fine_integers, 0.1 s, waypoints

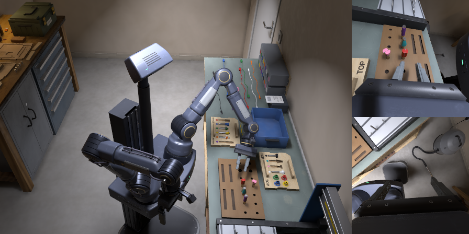R 312 -318 358, 0 0 -100, 0 -100 0, 110. L 403 227 96, 16 -75 -64, -93 -34 17, 32. Base. Camera 685 -892 1426, -39 64 -66, 85 52 0
31211,-31764,35774,-31408,4,21,11000,40309,22657,9566,20213,-12997,7902,3213,0,0,0

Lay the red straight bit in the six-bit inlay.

31171,-31775,35774,-31408,5,14,11000,43376,19085,9710,17472,-15029,9256,3213,-1,-2,0
